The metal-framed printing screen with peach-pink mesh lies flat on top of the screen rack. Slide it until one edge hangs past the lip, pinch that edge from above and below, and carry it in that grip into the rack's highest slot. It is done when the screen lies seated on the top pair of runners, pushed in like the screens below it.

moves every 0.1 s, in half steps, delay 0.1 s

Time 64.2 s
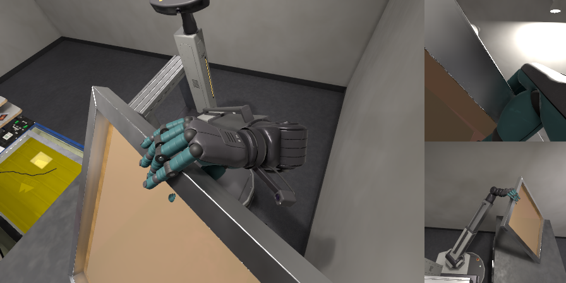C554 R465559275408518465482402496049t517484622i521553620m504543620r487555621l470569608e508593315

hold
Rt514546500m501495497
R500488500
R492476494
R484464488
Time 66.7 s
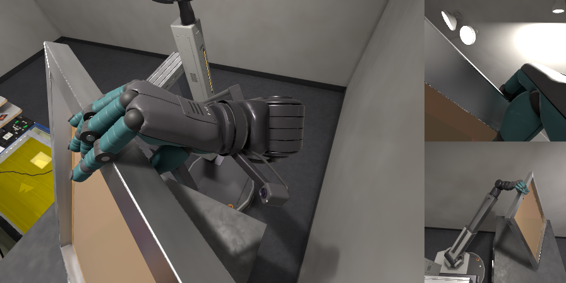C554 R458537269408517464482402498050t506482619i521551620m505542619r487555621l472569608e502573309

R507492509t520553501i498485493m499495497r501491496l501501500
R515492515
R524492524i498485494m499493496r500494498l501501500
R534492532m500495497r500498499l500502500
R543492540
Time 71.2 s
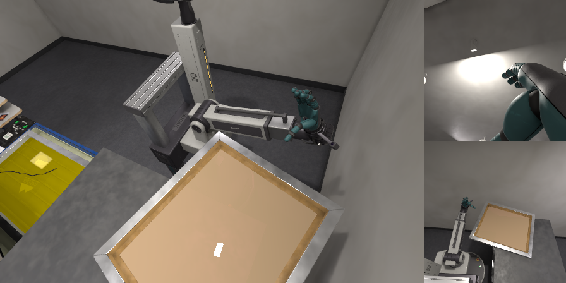C554 R535622347415468459518408535093t515472612i521621608m504622611r488623608l470617586e550667373

R499592496493498506500
R498574494495500506500
R498554492497500503500
R498530494
hold
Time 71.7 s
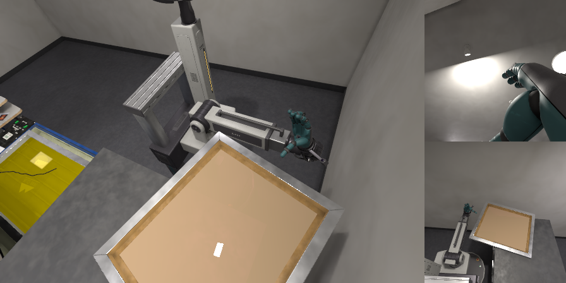C554 R535642346417460460523412541093t515472612i521621608m504622611r488623608l470617586e547687371

hold
hold
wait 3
R501502496
hold
hold
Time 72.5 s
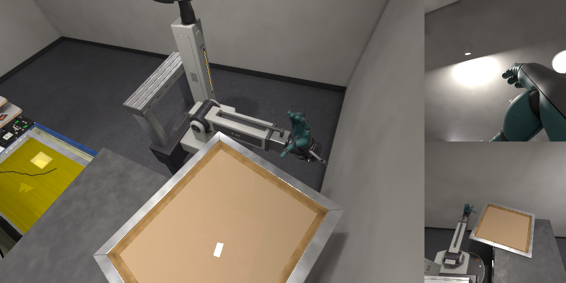C554 R535643346417461460522411540093t515472612i521621608m504622611r488623608l470617586e547688371

hold
R501502498
R501514498e498514501
R499530498e498530501
R501544498e498544501
R501552498e498552501
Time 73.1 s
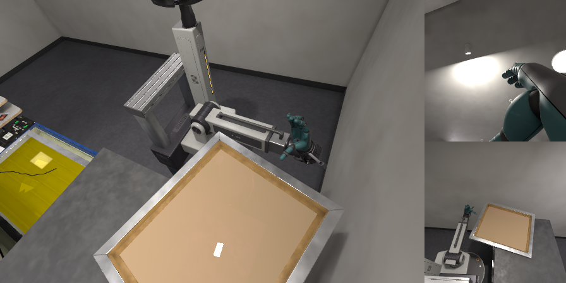C554 R535647346417461460522411540093t515472612i521621608m504622611r488623608l470617586e547692370

R501556498e498554501
R499550498e498550501
R501546498e498546501
R501540498e500542500
R501528498e500530500
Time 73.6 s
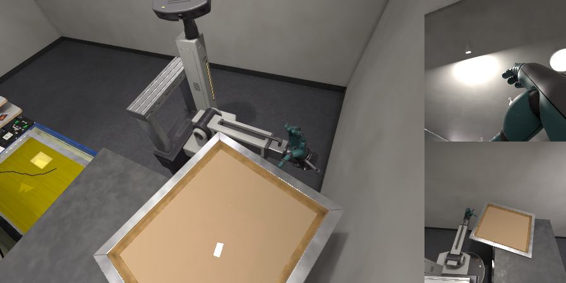C554 R535661345417461460522411540093t515472612i521621608m504622611r488623608l470617586e547705370

R499512498
hold
hold
hold
hold
R481502476t500501503i500498502m500498502r500497502l501498502
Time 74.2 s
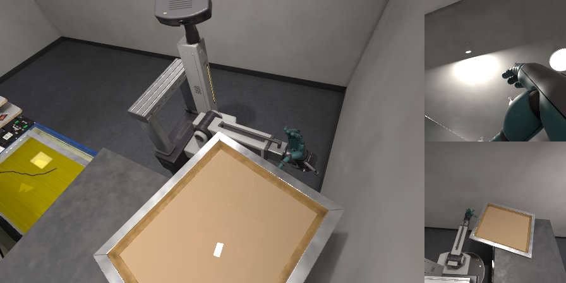C554 R534663345417461460522411540093t515472612i521621608m504622611r488623608l470617586e547709370

R459500451t500503503i500497501m500499500
R448500442t500507504i500495503m500498501r500498501
R449500444t500501500i500499500m500499501
R449500444t500501500i500499501m500499501
R451500445t500496498r500500501l500499501
